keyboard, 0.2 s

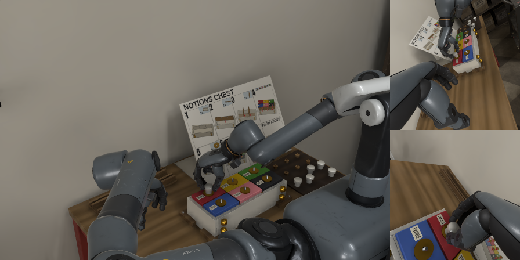R 40 818 1079, 0 100 1, -92 0 38, 19, tips 16 29 123, 25 64 125, 6 64 125, -13 40 63. L -112 727 845, 0 100 1, -43 0 -90, 66, tips 17 -6 124, 27 -88 125, 6 -88 125, -13 -40 67. Base. Camera 936, 0 50 87, 100 0 0

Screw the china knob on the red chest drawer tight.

R> f1 k1 e2 x15 thumb 0 -1 1
